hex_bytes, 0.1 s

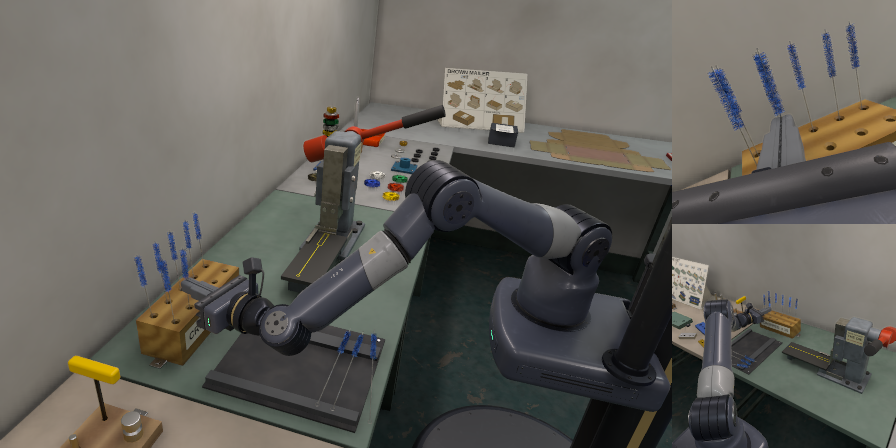R -237 533 748, -84 3 54, 54 0 84, 1. Base. Camera 660, 3 46 89, 100 -6 0

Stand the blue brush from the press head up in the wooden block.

7FF8067E88017F781AD6C800800800
